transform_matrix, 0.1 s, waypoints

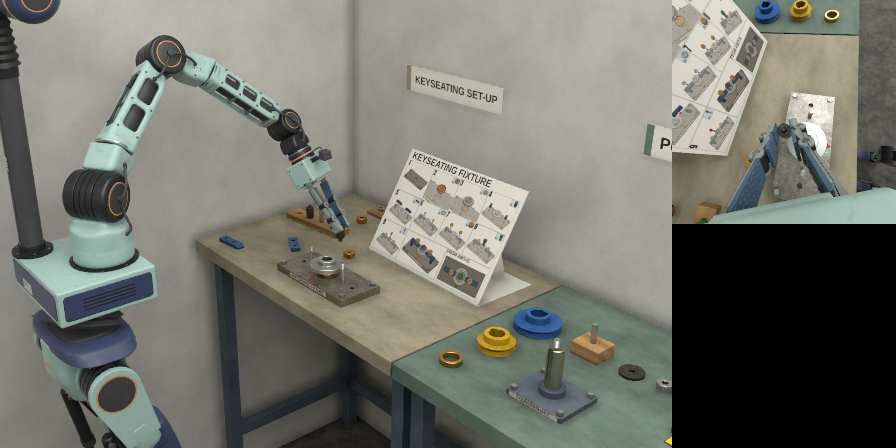R 614 -88 152, 21 -51 -83, -91 -41 2, 21. Base. Camera -615 -1649 988, 57 73 -39, 79 -62 -1
matrix: 0.352 -0.911 0.212 0.614 -0.756 -0.411 -0.509 -0.088 0.551 0.019 -0.834 0.152; gripper: 0.021
base: 0.000 0.000 0.000

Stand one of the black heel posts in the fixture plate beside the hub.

matrix: 0.153 -0.986 0.071 0.585 -0.818 -0.167 -0.551 -0.164 0.555 0.026 -0.832 0.148; gripper: 0.011
